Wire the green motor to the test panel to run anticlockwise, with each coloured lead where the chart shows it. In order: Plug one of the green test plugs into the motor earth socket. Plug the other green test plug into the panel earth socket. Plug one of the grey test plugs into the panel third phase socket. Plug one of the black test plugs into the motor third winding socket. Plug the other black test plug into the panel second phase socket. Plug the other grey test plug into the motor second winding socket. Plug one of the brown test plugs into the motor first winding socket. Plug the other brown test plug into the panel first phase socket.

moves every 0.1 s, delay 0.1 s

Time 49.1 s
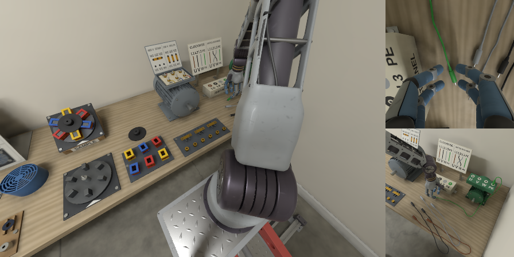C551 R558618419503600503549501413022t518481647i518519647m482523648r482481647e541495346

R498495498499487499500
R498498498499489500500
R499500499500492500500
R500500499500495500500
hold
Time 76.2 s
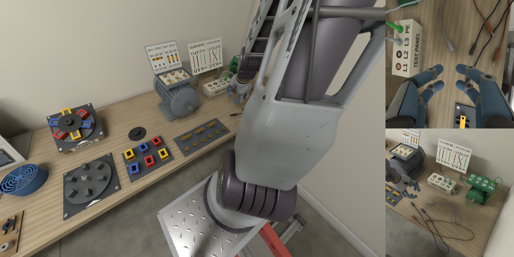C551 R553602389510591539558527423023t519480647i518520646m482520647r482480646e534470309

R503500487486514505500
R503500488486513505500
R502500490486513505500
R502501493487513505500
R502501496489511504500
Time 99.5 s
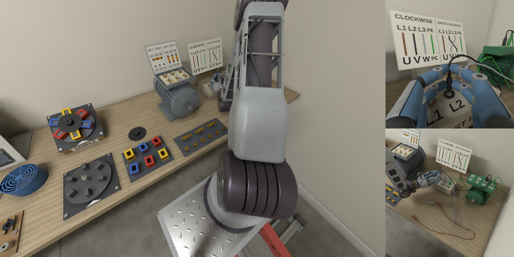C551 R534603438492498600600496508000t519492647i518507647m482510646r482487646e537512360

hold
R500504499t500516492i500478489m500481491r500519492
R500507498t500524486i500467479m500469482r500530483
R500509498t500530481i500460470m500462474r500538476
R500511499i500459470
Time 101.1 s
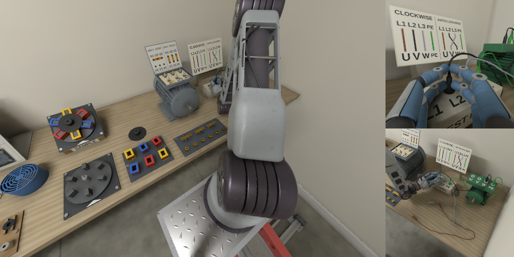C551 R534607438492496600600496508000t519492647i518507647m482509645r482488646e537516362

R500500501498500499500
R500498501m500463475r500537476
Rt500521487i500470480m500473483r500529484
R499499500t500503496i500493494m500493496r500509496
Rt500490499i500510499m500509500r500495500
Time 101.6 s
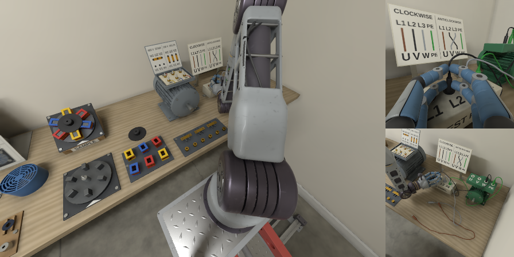C551 R534606438492498600600496508000t519492647i518507647m482509646r482487646e537514361

R499499498t500488500i500513500m500511501r500493501
R500499493498500500500t500488501i500515501m500511501r500492501
R501500489495501500500t500496501i500507501m500506501r500495501
R503499486492502500500m500501500r500499500
R504498485488502500500i500499500m500499500
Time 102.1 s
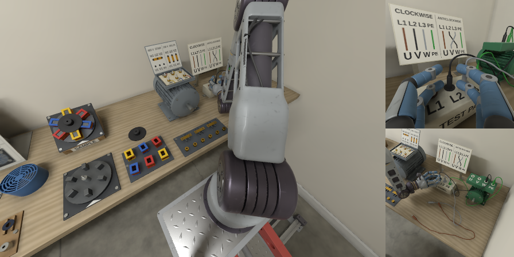C551 R534606435493502600600496508025t519479647i518521646m482521646r482480647e537512359

R508495483484503500500
R510494481482504500500
R513494481481505500500
R514494482480505500500
R516493483480505501500
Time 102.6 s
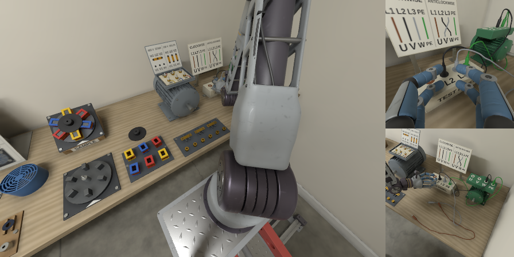C551 R539604426499531595600498502024t519480647i518520646m482520646r482480647e536495346

R516493485481506501500
R517494487481507501500
R517494488481507502500
R518494489481507502500
R518495489481508503500
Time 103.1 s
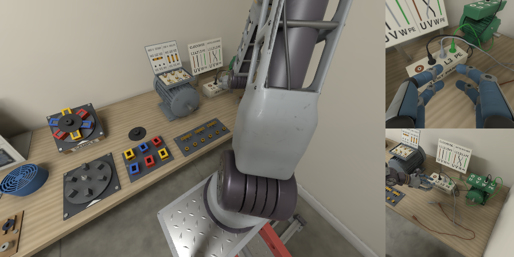C551 R548602418507560580600499492024t519480647i518520646m482520646r482480647e536480328

R517495491481508503500
R517496492481508503500
R516497493481507504500
R516498493482508505500
R516498493482508505500
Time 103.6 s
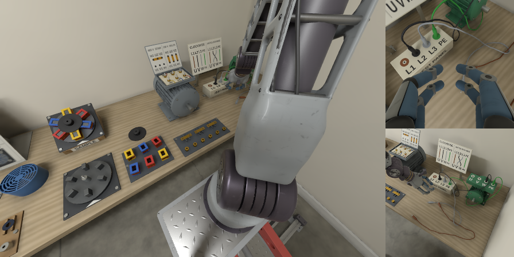C551 R557600413512583555598501478024t519480647i518520646m482520646r482480647e536476320

R516499494482507505500
R515498495482507505500
R513499496482507505500
R511500497482507506500
R509501498482507506500
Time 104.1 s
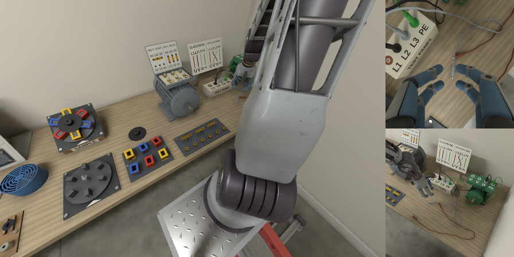C551 R564600410509596525594501465024t519480647i518520646m482520646r482480647e540478323

R507500499485505505500
R504500499489503504500
R502500500493502503500
R500501500495501502500
hold
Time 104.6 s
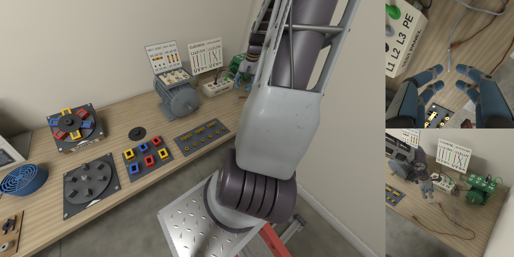C551 R567600409502600505591500459024t519480647i518520646m482520646r482480647e543483331

R500500500
hold
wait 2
R501509503
R502520506500501500500
R502535509500502500500
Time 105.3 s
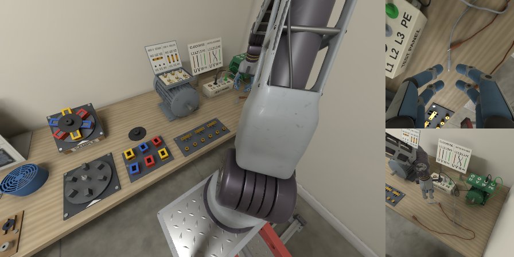C551 R567602409501600503591500459024t519480647i518520646m482520646r482480647e544484333

R502542509501502499500
R502542507
R501533503
R501524501
R500517501
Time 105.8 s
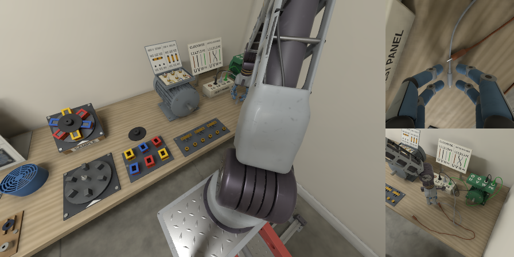C551 R568621413502600504590500457024t519480647i518520646m482520646r482480647e546494343

R500512500
R500508500t500502500i500499500m500499500r500502500
R500505500t500506500i500495500m500496500r500505500
Rr500504500
R500505500t500506500i500495500
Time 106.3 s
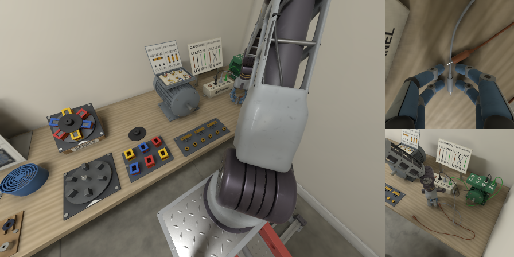C551 R568625413502600504590500457017t519484647i518518647m482519646r482481646e547496346

Rt500505500i500495500m500496501r500504501
R501506499t500505500i500495500
Rt500505500i500495500m500496500r500504500
R500508500t500505500i500495500m500494500r500506500
R500509500t500505500i500495500
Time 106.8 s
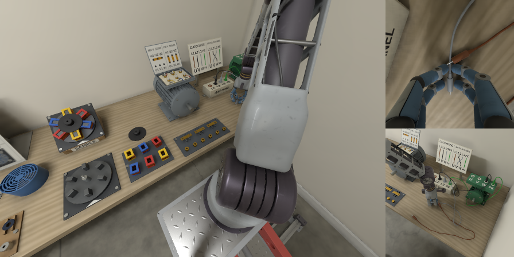C551 R568625413502600504590500457002t519492647i518510647m482516647r482482647e547497346

Rt500504500i500495500m500495500r500505500
R501510499t500506499i500494499m500495500r500505500
Rt500506499i500493499m500495500r500505500
R500510499t500504499m500500501r500505500
Rt500507497i500492496m500495498r500506498
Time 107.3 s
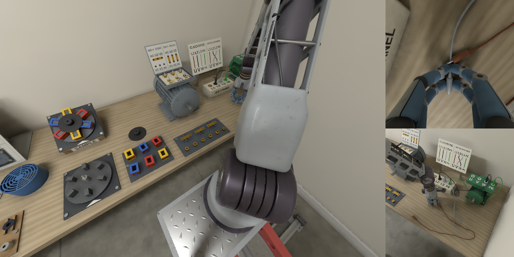C551 R568625413502600504590500457000t519494648i518509648m482512647r482486647e547497346

Rt500511494i500486493m500488495r500512495
Rt500514493i500481491m500484493r500516494
Rr500515494
R500508499
R500503499
R500495500502500500500
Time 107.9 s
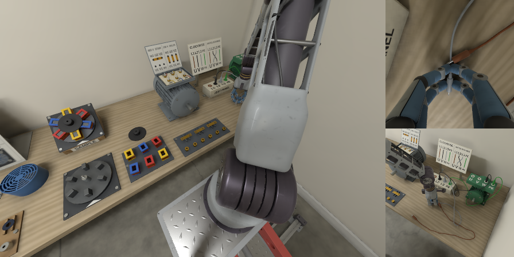C551 R568625413502600504590500457000t518496647i518508647m482511646r482488646e547497346

R500482503504500499500
R501468507507500498500
R502460513511500498500
R503456519516499498500
R503457524518499497500
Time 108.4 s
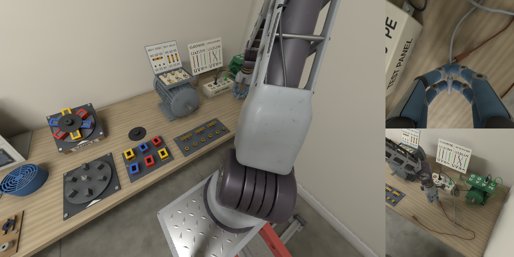C551 R568614416504599514590502457000t518496647i518508647m482511646r482488646e545490339

R504460527519499496500
R504464531519499496500
R505466533519498496500
R505469535518498495500
R506471535518499494500
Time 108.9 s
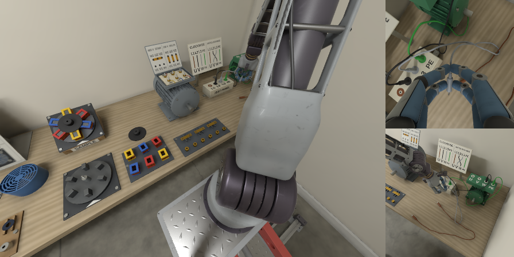C551 R571594431510589545592510461000t519496647i518508647m482511646r482488646e543482330

R506474537519500494500
R506476537519500494500
R505480536517500494500
R505482533516500493500
R506483533516501492500
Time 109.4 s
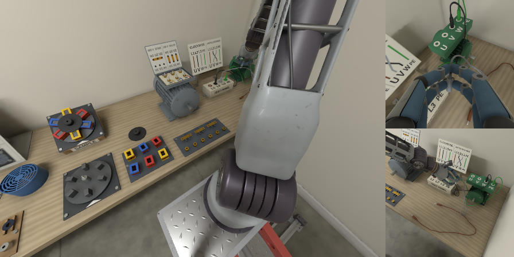C551 R574580450518570570593512465000t519496647i518508647m482511646r482488646e542483331

R506485534516502491500
R506487535516503491500
R506488534517503490500
R506491533516504490500
R505494530515505489500
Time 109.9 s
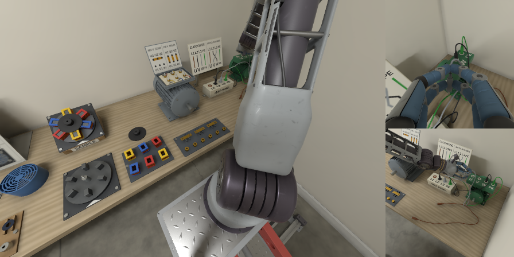C551 R578572468529544585593507464000t519496647i518507647m482511646r482488646e542490340

R505496527515506489500
R505499524515507488500
R505502521514508488500
R504504517513508488500
R503505512511508489500
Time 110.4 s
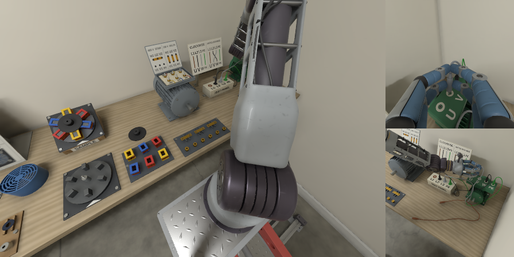C551 R581569482545515588589499455000t519496647i518507647m482511646r482488646e540502352

R502506507508507491500
R500505504505505494500
R501504502503503497500
R501503501
R501501500501501499500
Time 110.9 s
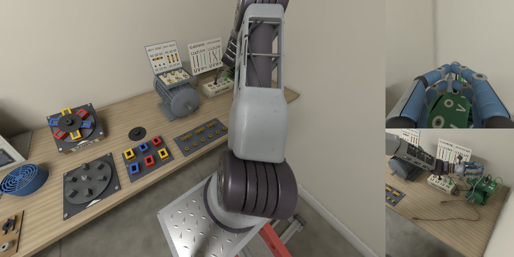C551 R582571485554497584584493445000t519496647i518507647m482511646r482488646e538513360

R500501500
hold
hold
R499506499499500500500
R499511499
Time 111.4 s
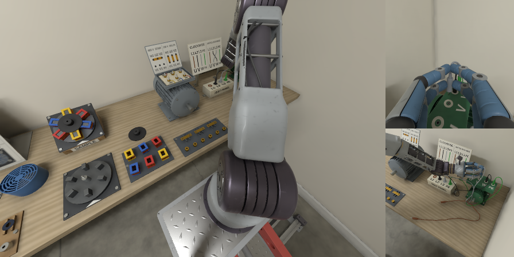C551 R582572485555496583583493445000t518496647i518507647m482511646r482488646e537514361

R499512499
R499509500
R499508500
R500508500499500500500
R500507500
